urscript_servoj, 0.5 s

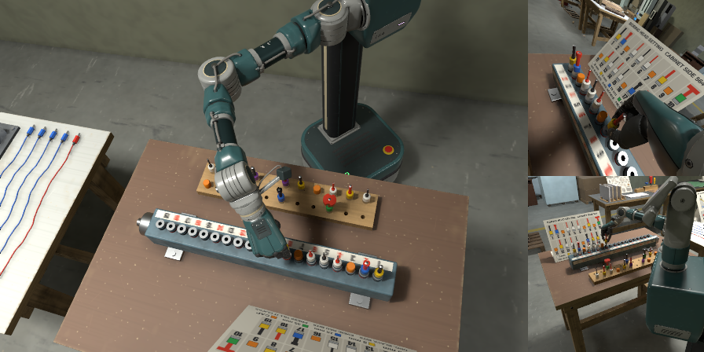R joints 86 92 -79 76 102 -58 -5, 493 -585 926, 7 18 -98, 98 -18 4, 5, tips 14 33 124, 16 62 125, 7 45 62, -10 42 56, -22 42 51. Torso joints 575. Base. Camera 808 -673 1874, -47 13 -87, 49 86 -13
servoj([1.4936, 1.5983, -1.3788, 1.3295, 1.7854, -1.0118, -0.0873])
rq_move(242)
set_thumb([0.014, 0.033, 0.124])
set_index([0.016, 0.062, 0.125])
set_middle([0.007, 0.045, 0.062])
set_ring([-0.010, 0.042, 0.056])
set_little([-0.022, 0.042, 0.051])
set_torso([0.575])
set_base([0.000, 0.000, 0.0000])

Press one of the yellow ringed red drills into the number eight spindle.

servoj([1.4703, 1.6011, -1.3961, 1.3325, 1.8015, -0.9727, -0.0977])
rq_move(255)
set_thumb([0.018, 0.060, 0.113])
set_index([0.020, 0.036, 0.113])
set_ring([-0.010, 0.043, 0.056])
set_little([-0.022, 0.042, 0.050])
set_base([0.000, 0.000, -0.0002])
